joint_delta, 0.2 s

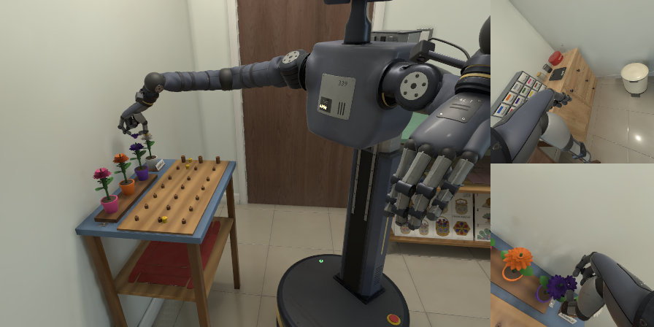R joints 57 71 -50 85 49 -73 52, 579 -555 198, 1 -2 -100, 78 -63 2, 17, tips 17 24 107, 17 68 108, 6 44 64, -10 42 57, -22 42 52. L joints 18 74 23 117 78 -100 21, 423 440 360, 0 0 -100, -100 0 0, 96, tips 15 12 123, 21 -106 124, 4 -106 125, -13 -107 122, -28 -104 102. Torso joints 673. Base. Camera 803 624 588, -46 -78 -43, -85 53 -5

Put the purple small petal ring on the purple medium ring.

R497490498489506513474485t500502499i501494498m500500500r500500500l501499501 B500500500
